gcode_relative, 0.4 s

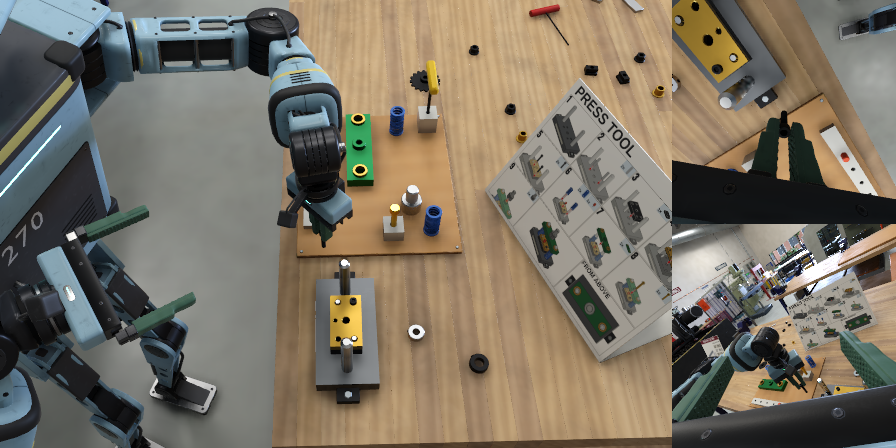R 410 -86 454, 56 83 -9, 77 -55 -33, 110. L 478 206 150, 1 0 -100, -91 41 -1, 11. Base. Camera 771 -382 1102, -24 52 -82, 93 38 -3

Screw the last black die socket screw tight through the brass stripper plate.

T2 G91 G1 X39.2 Y-66.8 Z2.3 A-0.2 B0.1 C15.6 S0.0
